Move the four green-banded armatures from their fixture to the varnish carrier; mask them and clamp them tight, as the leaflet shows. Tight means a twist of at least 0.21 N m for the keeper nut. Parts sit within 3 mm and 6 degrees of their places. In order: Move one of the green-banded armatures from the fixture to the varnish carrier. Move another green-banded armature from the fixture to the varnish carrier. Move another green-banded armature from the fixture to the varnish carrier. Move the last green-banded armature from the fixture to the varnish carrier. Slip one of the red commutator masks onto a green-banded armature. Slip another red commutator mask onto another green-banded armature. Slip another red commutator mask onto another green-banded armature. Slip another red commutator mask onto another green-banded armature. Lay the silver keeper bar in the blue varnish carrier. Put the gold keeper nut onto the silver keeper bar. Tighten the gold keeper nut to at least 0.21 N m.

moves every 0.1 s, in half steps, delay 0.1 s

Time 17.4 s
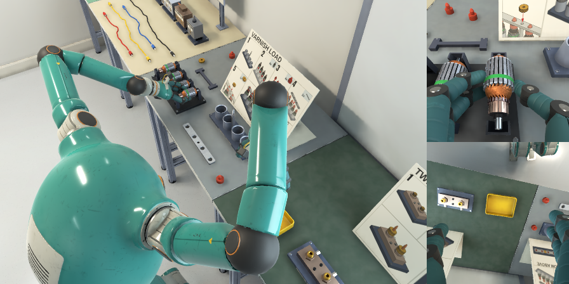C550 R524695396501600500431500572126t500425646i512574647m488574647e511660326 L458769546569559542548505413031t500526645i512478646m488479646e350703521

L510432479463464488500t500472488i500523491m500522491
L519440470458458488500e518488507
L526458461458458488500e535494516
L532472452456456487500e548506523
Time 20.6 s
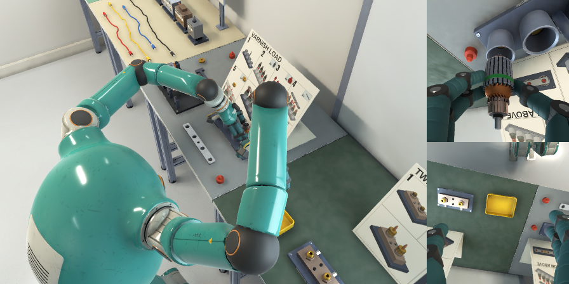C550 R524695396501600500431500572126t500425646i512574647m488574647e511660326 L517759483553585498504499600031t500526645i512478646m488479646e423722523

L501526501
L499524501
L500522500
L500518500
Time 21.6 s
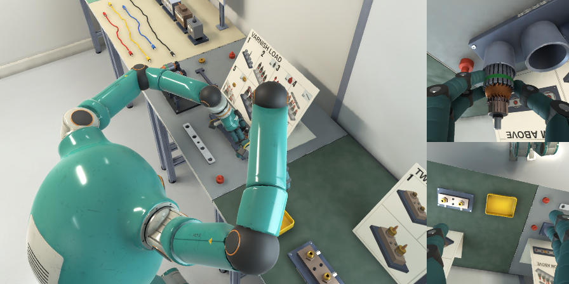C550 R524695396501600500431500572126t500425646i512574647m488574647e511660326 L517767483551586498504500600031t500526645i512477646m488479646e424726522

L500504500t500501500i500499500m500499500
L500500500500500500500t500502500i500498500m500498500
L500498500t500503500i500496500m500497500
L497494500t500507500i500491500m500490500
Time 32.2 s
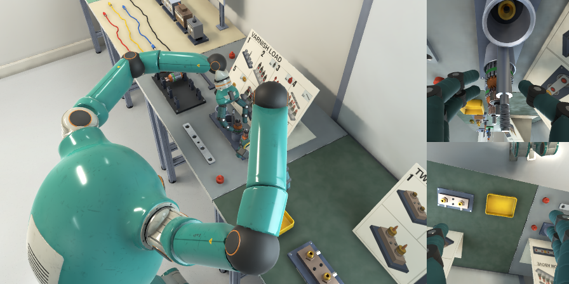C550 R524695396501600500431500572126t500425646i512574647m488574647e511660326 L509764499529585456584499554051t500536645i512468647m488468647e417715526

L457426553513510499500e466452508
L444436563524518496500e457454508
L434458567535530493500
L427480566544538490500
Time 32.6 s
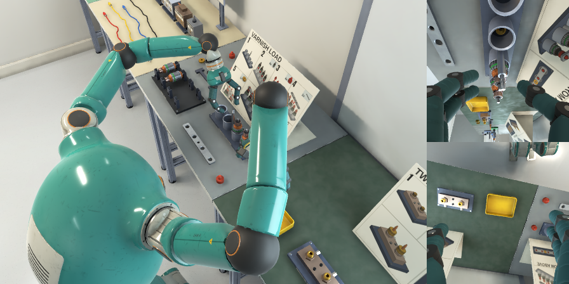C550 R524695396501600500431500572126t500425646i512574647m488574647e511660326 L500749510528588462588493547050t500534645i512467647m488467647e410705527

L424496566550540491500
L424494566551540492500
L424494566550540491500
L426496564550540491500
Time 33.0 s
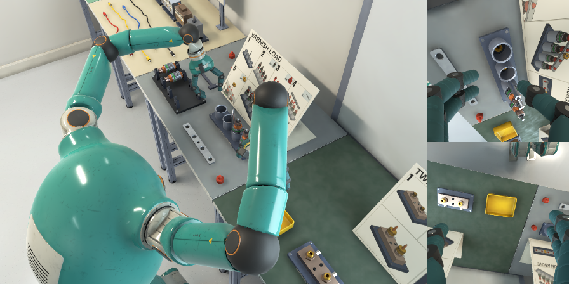C550 R524695396500600500431500572126t500425646i512574647m488574647e511660326 L484746526527595487596474513050t500534645i512467647m488467647e394700529

L427502566550540491500
L429510567550540491500
L429516570550540491500
L431520570550540491500
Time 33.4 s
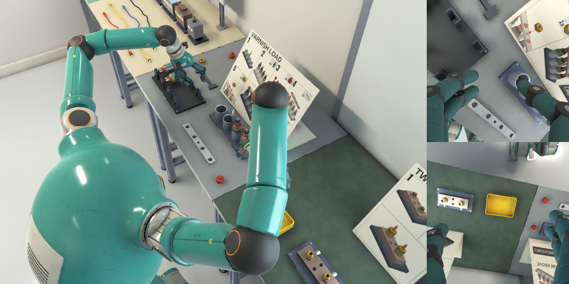C550 R524695396500600500431500572126t500425646i512574647m488574647e511660326 L468746541535592514591469473050t500534645i512467647m488467647e373699528

L433528572550542491500
L434534573550542491500
L436540574550540491500
L437542573548540489500
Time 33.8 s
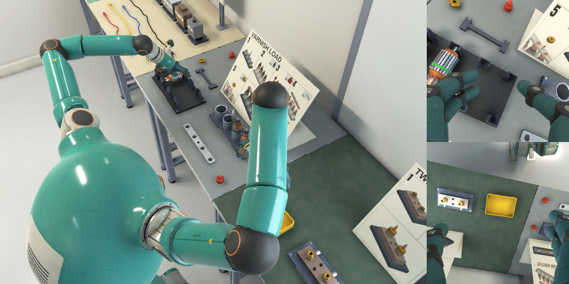C550 R524695396500600500431500572126t500425646i512574647m488574647e511660326 L453752558550580533574480436050t500534645i512467647m488467647e352697520

L441540566544536490500
L451532556538530490500
L466522542528522495500
L479514527518514496500
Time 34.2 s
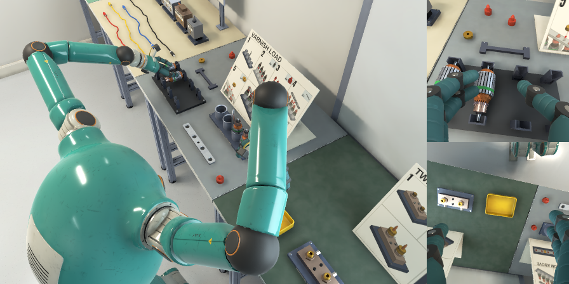C550 R524695396500600500431500572126t500425646i512574647m488574647e511660326 L441760572565563541553500415050t500534645i512467647m488467647e343694514

L491506514509508497500
L497502506503502500500
hold
hold
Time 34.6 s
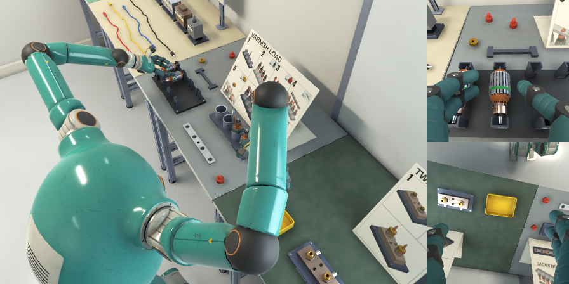C550 R524695396501600500431500572126t500425646i512574647m488574647e511660326 L438762576569559542547507412050t500534645i512467647m488467647e343695514

L504514501
L506530503i500501500m500501500
L508544506t500499500
L508548506t500497500i500503500m500503500
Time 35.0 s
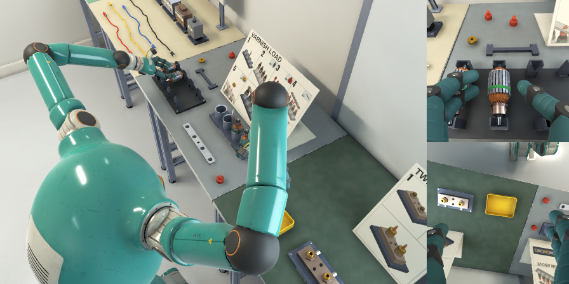C550 R524695396501600500431500572126t500425646i512574647m488574647e511660326 L439765576569559542547507412050t500534645i512467647m488467647e344696515

L506542503t500495499i500504499m500504499
L501526501t500497500i500503500m500503500
L500512503t500496500i500505500m500505500
Lt500496501
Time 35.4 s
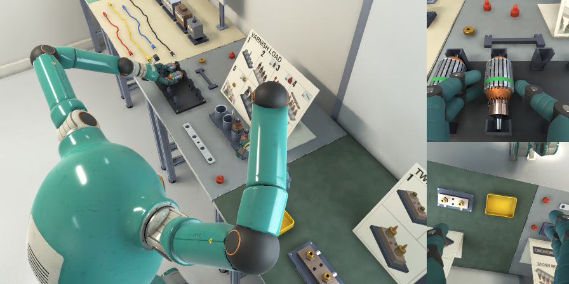C550 R524695396501600500431500572126t500425646i512574647m488574647e511660326 L440774577569559542547507412043t500530645i512471646m488471646e346701518

L500502500i500505500m500505500
Lt500502500i500505500m500505500
Lt500502500i500505500m500505500
Li500499500m500505500
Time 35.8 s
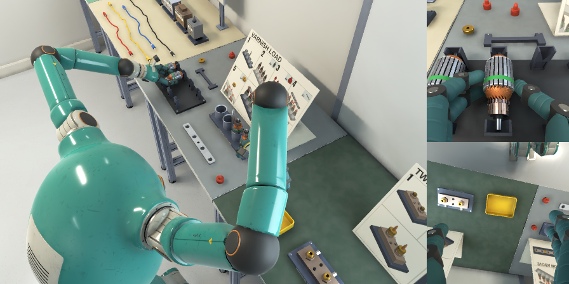C550 R524695396501600500431500572126t500425646i512574647m488574647e511660326 L440774577569559542547507412036t500529646i512475647m488476647e346701518

Li500499500m500505500
Lt500498500i500502500m500501500
Lt500488497i500510497m500508497
Lt500482494i500515495m500513495
L500496500t500479493i500517495m500516494
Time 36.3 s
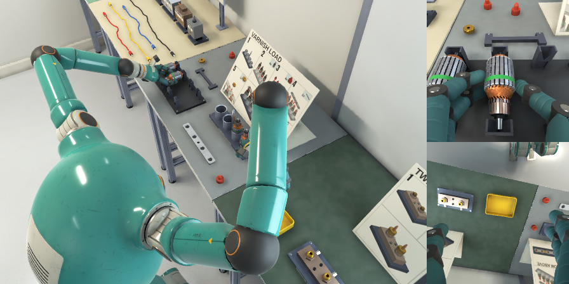C550 R524695396501600500431500572126t500425646i512574647m488574647e511660326 L440774577569559542547507412034t500529646i512477647m488479647e346701518

L500482500t500479493i500517495m500516494
L500460500499498499500t500477492i500519494m500518493
L504440496486488500500t500474490i500521492m500520492
L507430487475478503500t500471488i500523491m500522491
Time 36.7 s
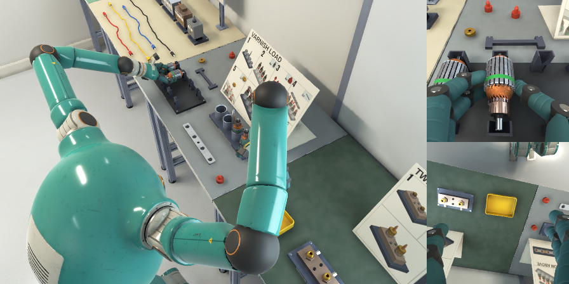C550 R524695396501600500431500572126t500425646i512574647m488574647e511660326 L440771577569559542548506413031t500527645i512478646m488480646e346699517

L524432471462470504500
L540440458453462504500
L557456441449458502500
L570476431449456502500
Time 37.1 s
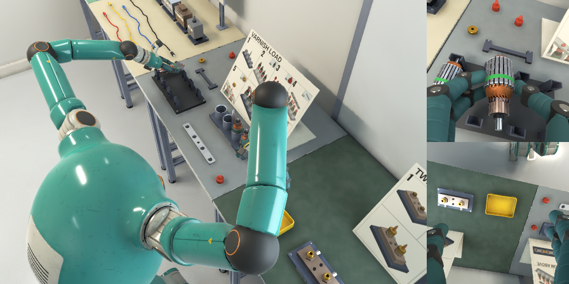C550 R524695396501600500431500572126t500425646i512574647m488574647e511660326 L445757571558572539566486427031t500527645i512478646m488481646e346696517

L578488426448456504500e576522543
L581490426448458504500e589520542
L581488426448458504500e594520536
L580492424448456504500e596518529
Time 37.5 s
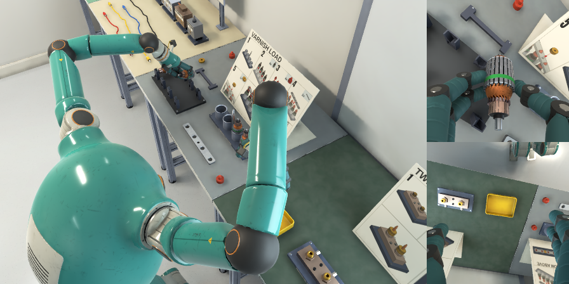C550 R524695396501600500431500572126t500425646i512574647m488574647e511660326 L461753555545586524586466462031t500527645i512478646m488481646e362701525

L578490426449456502500e595512522
L577492427449458502500e586512514
L576496426448458504500e588516509
L577492427448456504500e582514504
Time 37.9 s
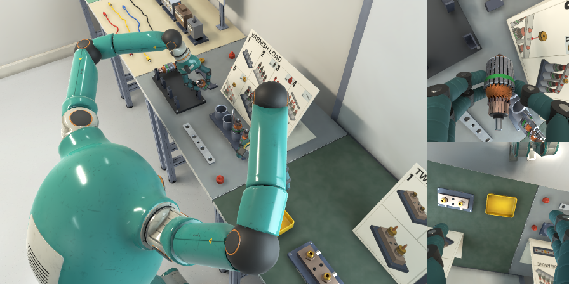C550 R524695396501600500431500572126t500425646i512574647m488574647e511660326 L478753538537593502593463506031t500527645i512478646m488480646e382704530

L568502433449456505500e569516499
L563504438449458502500e554518498
L553516442450460504500
L544520448453460504500
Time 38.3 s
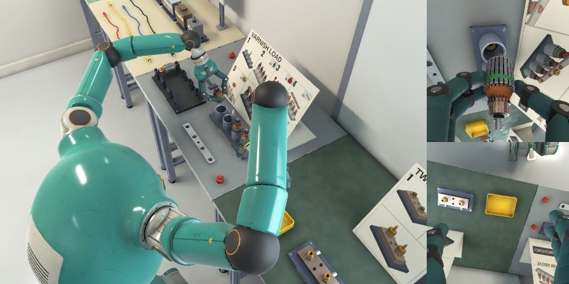C550 R524695396501600500431500572126t500425646i512574647m488574647e511659326 L492752524536591480586475544031t500527645i512478646m488481646e398708530

L536514459462468501500
L523514472473478501500
L511506486486488500500
hold
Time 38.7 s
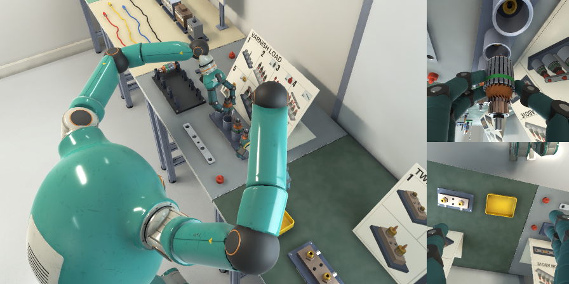C550 R524695396501600500431500572126t500425646i512574647m488574647e511660326 L501756513541583462572496570031t500527645i512478646m488481646e403714530

hold
L500498500500500500500
hold
L499502499501500501500
L500512497506500506500
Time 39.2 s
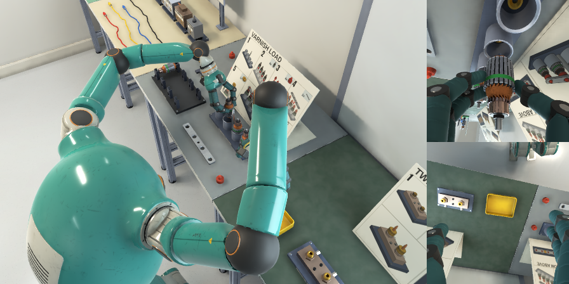C550 R524695396501600500431500572126t500425646i512574647m488574647e511660326 L502757512543581461569499573031t500527645i512478646m488481646e403714530

L499520496508500511500
L500522497507500510500
L501522499
L500522500
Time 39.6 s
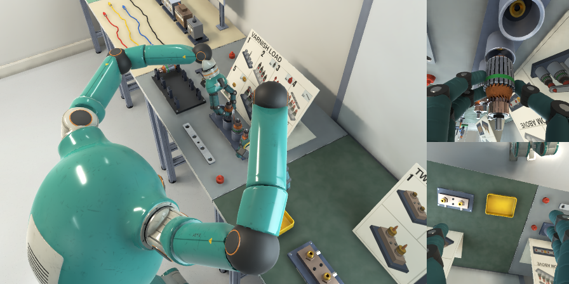C550 R524695396501600500431500572126t500425646i512574647m488574647e511660326 L502761512538586464569500573031t500527645i512478646m488481646e405714529

L499522501
L499520499
L499514499
L500506500
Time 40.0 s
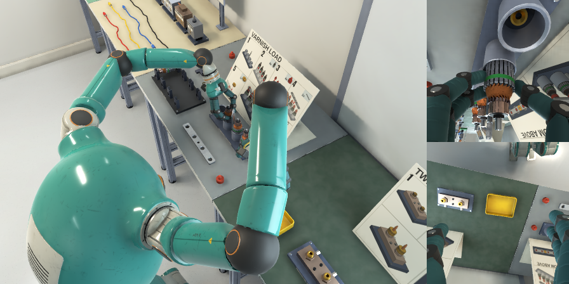C550 R524695396501600500431500572126t500425646i512574647m488574647e511660326 L502766512537586465569500573031t500527645i512478646m488481646e405716529

hold
L500500500i500524490
hold
L500502500t500481493i500516494m500515495
Lt500495499i500504499m500504499
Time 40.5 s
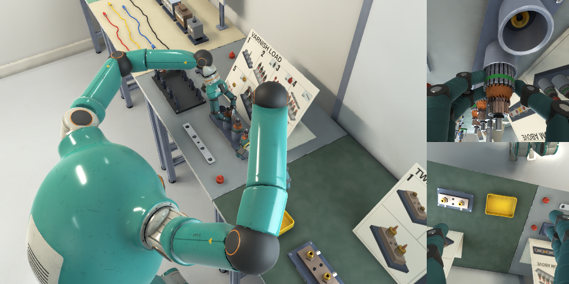C550 R524695396501600500431500572126t500425646i512574647m488574647e511660326 L502767512537586465569500573031t500527645i512478646m488481646e405717529

L500502500t500501500i500499500m500499500
L500500500t500502500i500498500m500498500
Lt500503500i500497500m500497500
L500498500t500505500i500493500m500493500
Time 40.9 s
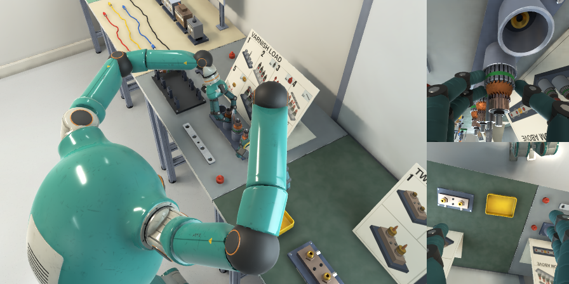C550 R524695396501600500431500572126t500425646i512574647m488574647e511660326 L502767512537586465569500573035t500529645i512476647m488479647e405717529

L497492503t500507500i500491500m500489500
L490482510t500504500i500493500
L477470520t500501500
L460458536503504500500t500499500
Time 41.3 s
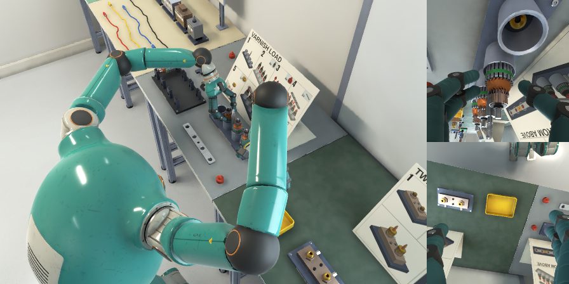C550 R524695396500600500431500572126t500425646i512574647m488574647e511660326 L500765513538586465569500573051t500535645i512468647m488468647e404716529

L446456550511510500500
L434466562527524499500
L430480566540536498500
L430488566547542496500
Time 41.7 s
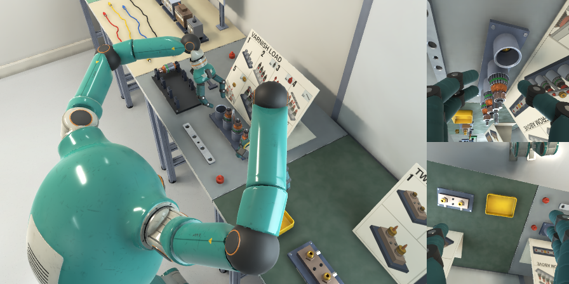C550 R524695396500600500431500572126t500425646i512574647m488574647e511660326 L490757523535589470575492566051t500535645i512467647m488467647e395711530

L432492564550544496500e442474498
L432492564548544498500e435472494
L432492564548542498500
L432494564550542496500
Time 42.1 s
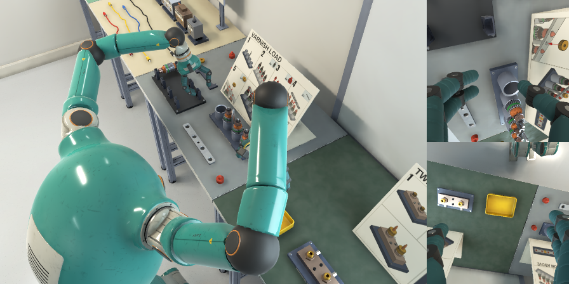C550 R524695396501600500431500572126t500425646i512574647m488574647e511660326 L473754540533594496592470526051t500535645i512467647m488467647e382705530

L433500563548544498500
L434500567548544498500
L436504566547542496500
L436508569550544496500
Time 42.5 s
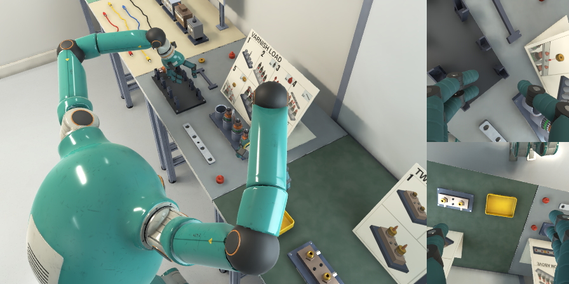C550 R524695396500600500431500572126t500425646i512574647m488574647e511660326 L458754555538591519592465482051t500535645i512467647m488467647e366702527

L439510569550544496500
L439514572550544496500
L441516569547544496500
L444518569544542496500
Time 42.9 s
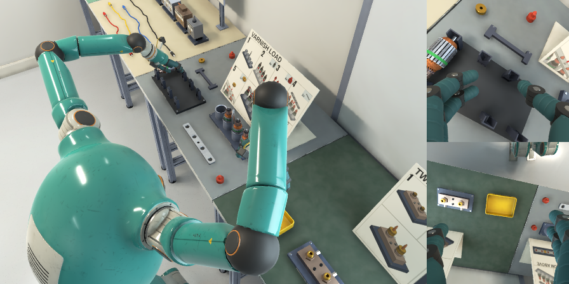C550 R524695396500600500431500572126t500425646i512574647m488574647e511660326 L445757571550579535578476442051t500535645i512467647m488467647e351698520

L449520565542538495500
L460514551535530496500
L470510538527522499500
L477510531521520499500
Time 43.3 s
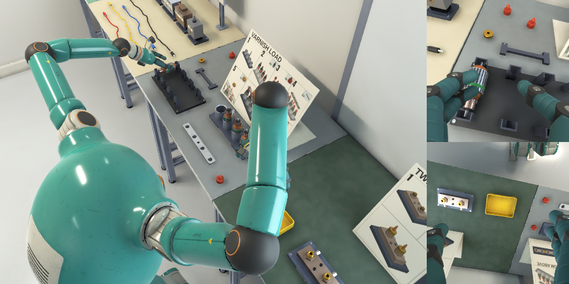C550 R524695396500600500431500572126t500425646i512574647m488574647e511660326 L436760583561567541561492421051t500535645i512467647m488467647e344696515

L477508531518518499500
L479508527518516499500
L484506521516512499500
L490504513508508500500
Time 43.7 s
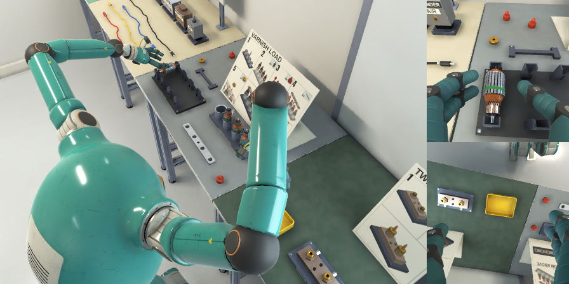C550 R524695396501600500431500572126t500425646i512574647m488574647e511660326 L430762590568560542549505413051t500535645i512467647m488467647e344696515

hold
hold
L501502499
L504514501
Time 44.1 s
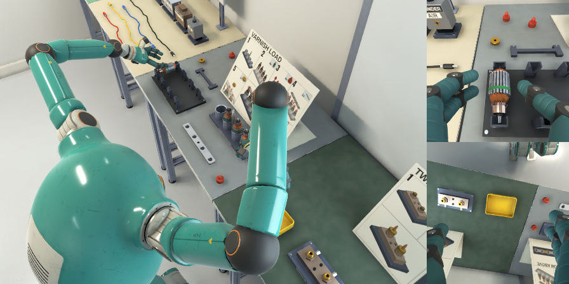C550 R524695396501600500431500572126t500425646i512574647m488574647e511660326 L430762591569559542547507412051t500535645i512467647m488467647e344697516

L507528504
L508544506t500497500i500503500m500503500
L508550506
L506540503t500495499i500504499m500504499
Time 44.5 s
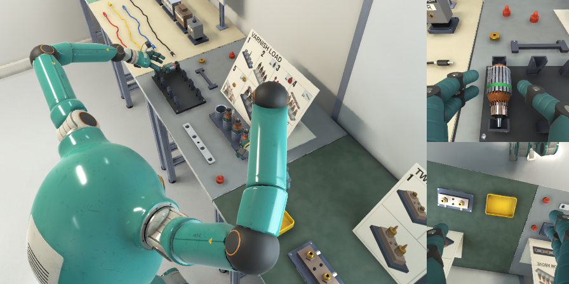C550 R524695396501600500431500572126t500425646i512574647m488574647e511660326 L431769592569559542547507412048t500533645i512468647m488468647e346700518

L501526501501498499500t500488498i500509498m500509498
L500514500t500496500i500505500m500505500
L500506500500500500500t500502501i500503501m500503501
Li500503501m500502501
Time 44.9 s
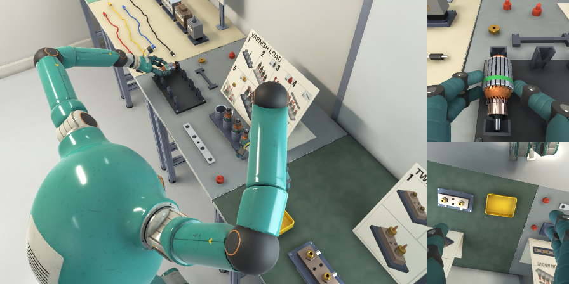C550 R524695396501600500431500572126t500425646i512574647m488574647e511660326 L432774592569558542548507412036t500527644i512475646m488475645e347704519

Li500504500m500504500
Li500505500m500505500
Li500501500m500505500
Li500499500m500504500
Lt500492498i500506498m500505498
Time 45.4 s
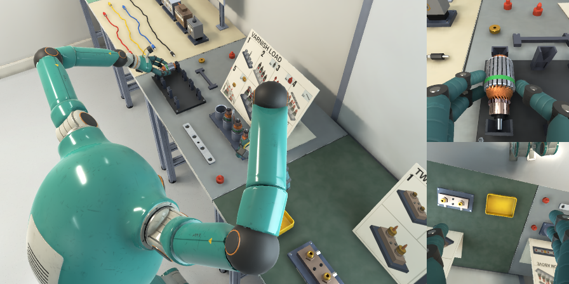C550 R524695396501600500431500572126t500425646i512574647m488574647e511660326 L432774593569559542548507412036t500531645i512477647m488478647e347704519

Lt500481494i500515495m500513495
Lt500474491i500521493m500519493
L500496500t500479493i500518494m500517494
L500482500t500481494i500517495m500516495
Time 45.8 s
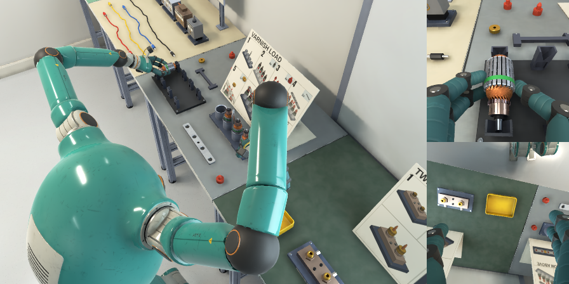C550 R524695396501600500431500572126t500425646i512574647m488574647e511660326 L432774593569559542548507412032t500527645i512478646m488480646e347704519

L501466499t500479493i500518494m500517494
L504454496492494500500t500476491i500520493m500519493
L504454493483486500500t500473490i500522492m500521492
L503452494482482498500t500472489i500523491m500522491
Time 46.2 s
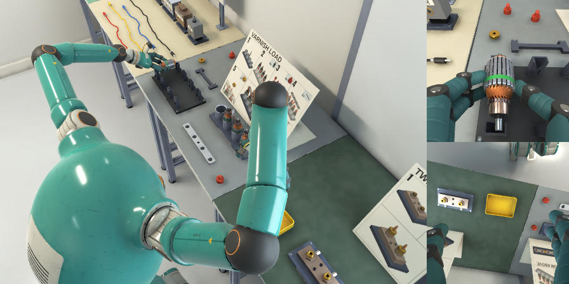C550 R524695396501600500431500572126t500425646i512574647m488574647e511660326 L432767592568561542550503414031t500527645i512478646m488480646e347701518

L506456489479480498500
L516458482476476498500
L523460478470474498500
L531464469467470498500
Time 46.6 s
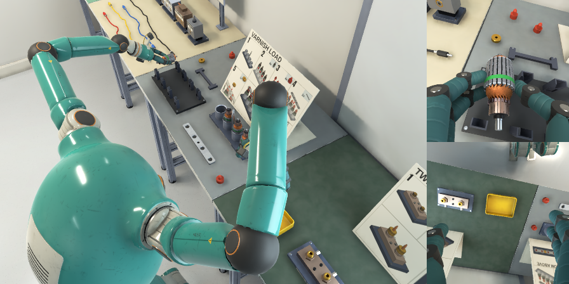C550 R524695396501600500431500572126t500425646i512574647m488574647e511660326 L434760589562566542562491422031t500527645i512478646m488480646e346697517

L547476451459464498500e523496512
L564486437455458497500e538498522
L574488430452456497500e548500526
L571492430451456498500e555502527
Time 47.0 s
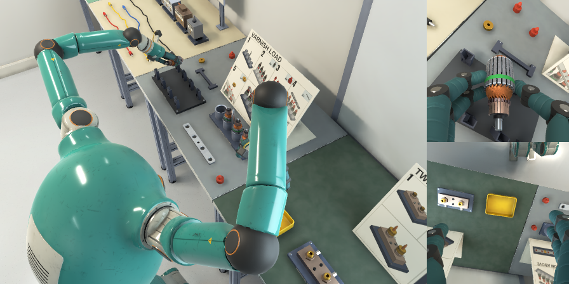C550 R524695396501600500431500572126t500425646i512574647m488574647e511660326 L446754577551579534581468451031t500527645i512478646m488480646e351696519

L573490429451456498500e561504527
L571490430452456497500e563502525
L571490430451456495500e566500522
L571492430449456497500
